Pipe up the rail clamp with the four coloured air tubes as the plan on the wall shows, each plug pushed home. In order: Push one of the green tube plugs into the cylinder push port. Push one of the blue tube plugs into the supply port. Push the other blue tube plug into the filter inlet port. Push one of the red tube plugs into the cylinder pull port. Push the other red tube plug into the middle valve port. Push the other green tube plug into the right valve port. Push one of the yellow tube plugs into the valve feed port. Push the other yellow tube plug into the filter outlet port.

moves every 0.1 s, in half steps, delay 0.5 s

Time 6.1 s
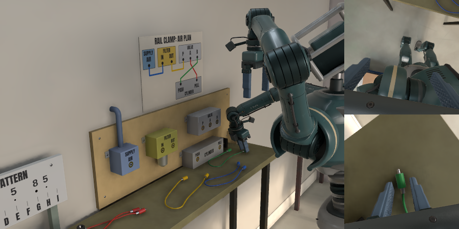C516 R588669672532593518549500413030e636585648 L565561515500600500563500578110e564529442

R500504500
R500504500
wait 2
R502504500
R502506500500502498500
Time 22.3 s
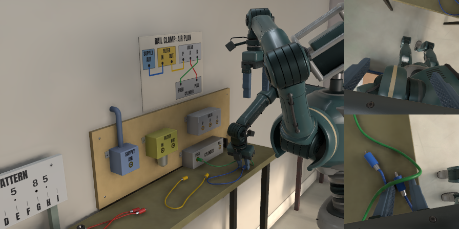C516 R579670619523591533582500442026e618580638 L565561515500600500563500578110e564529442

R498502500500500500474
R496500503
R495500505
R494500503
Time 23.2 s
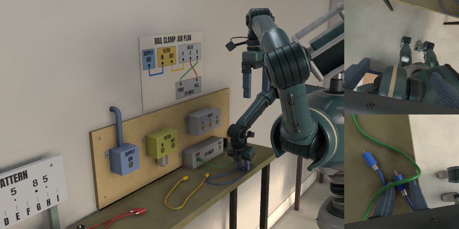C516 R578671620524591533582500442019e618581638 L565561515500600500563500578110e564529442

R488496478500492500500
R474490454500482500500
R462472439500466500500
R456452442500452500500
R462428466500442500500
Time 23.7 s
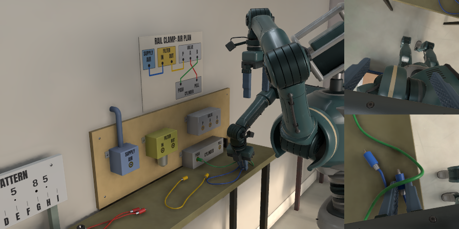C516 R578671620524591533582500442014e618581638 L565561515500600500563500578110e564529442

R468412493500438500500
R471404509500436500500
R470404513500436500500
R466404518500436500500
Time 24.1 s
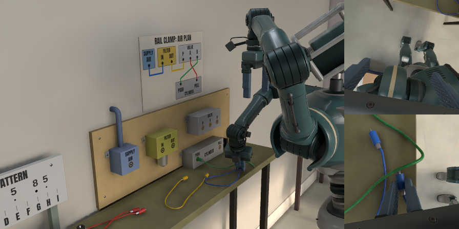C516 R570665608515591538593500464014e611577632 L565561514500600500563500578110e564529442

R463406520500436498500
R459410523498436498500e547464513
R458414525498438498500
R461426523498446498500
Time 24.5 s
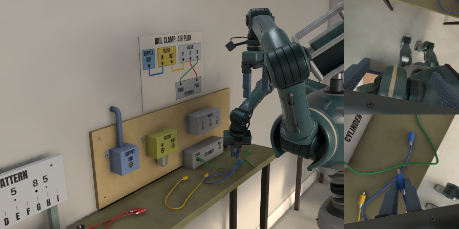C516 R563645609495591540599500512014e617565633 L565561515500600500563500578110e564529442

R467440520500454498500
R476458514500466498500
R483472509500478500500
R491486506500488500500
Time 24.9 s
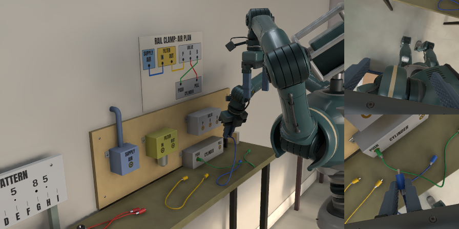C516 R554625613478592532582500557014e628557637 L565561515500600500563500578110e564530442

hold
R500500500
hold
hold
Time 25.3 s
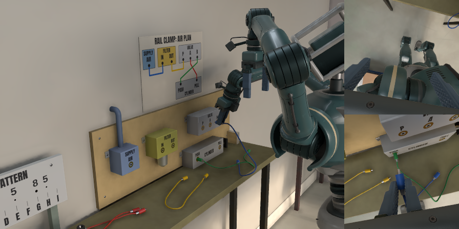C516 R549614617471593524565500576014e631556638 L565561515500600500563500578110e564530442

hold
hold
hold
hold
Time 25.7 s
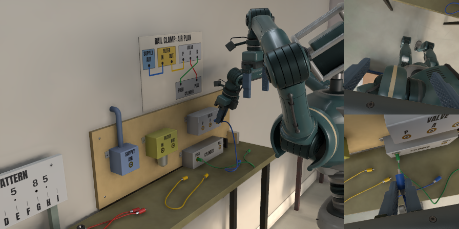C516 R548614617471593523563500578014e631556638 L565561515500600500563500578110e564530442

hold
hold
hold
hold
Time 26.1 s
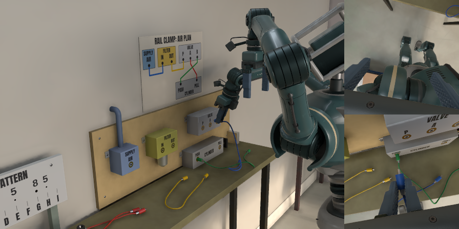C516 R548614617471593523563500577014e631556638 L565561515500600500563500578110e564530442

hold
hold
hold
B500501500
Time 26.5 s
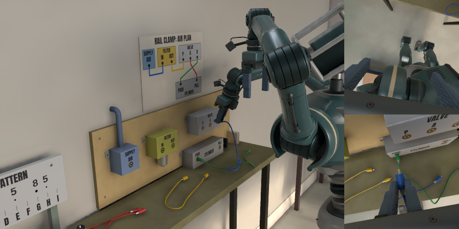C516 R548614617471593523563500577014e631556638 L565561515500600500563500578110e564530442

B500504500
B500507500
B500510500
B500513500
B500516500
